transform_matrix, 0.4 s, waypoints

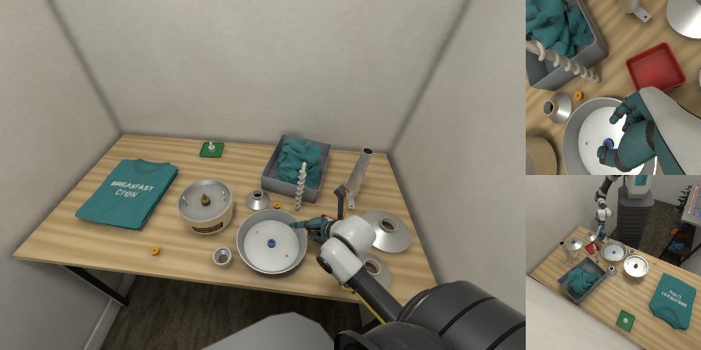R 373 -287 136, 62 60 -52, 20 -75 -63, 23, tips 16 18 124, 16 69 124, 6 43 73, -10 40 65, -21 39 59. Base. Head -23 46. Camera 64 -36 750, 64 -27 -72, -39 -92 0
matrix: 0.762 0.201 0.616 0.373 -0.284 -0.751 0.596 -0.287 0.582 -0.629 -0.515 0.136; gripper: 0.023; thumb: 0.016 0.018 0.124; index: 0.016 0.069 0.124; middle: 0.006 0.043 0.073; ring: -0.010 0.040 0.065; little: -0.021 0.039 0.059
base: 0.000 0.000 0.000
head: -0.399 0.799

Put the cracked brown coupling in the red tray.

matrix: 0.700 0.587 0.408 0.413 0.099 -0.645 0.758 -0.249 0.708 -0.490 -0.510 0.158; gripper: 0.031; thumb: 0.015 0.014 0.125; index: 0.016 0.078 0.126; middle: 0.006 0.043 0.075; little: -0.022 0.039 0.059
head: -0.397 0.799
